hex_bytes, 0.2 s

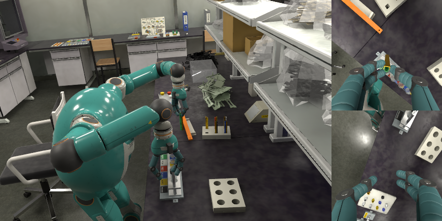R -44 602 806, 0 100 0, 89 0 46, 42, tips 0 -30 146, 12 29 146, -12 29 147. L 24 658 1389, 1 100 0, 67 -1 -74, 7, tips 0 14 145, 12 -11 147, -12 -9 146. Base. Camera 1702, -3 42 91, 100 8 0

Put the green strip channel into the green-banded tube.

800800800800800800AAE8008008008008008008008008006C880C7D5800805AFEFFF800800800800800800800800800800800800
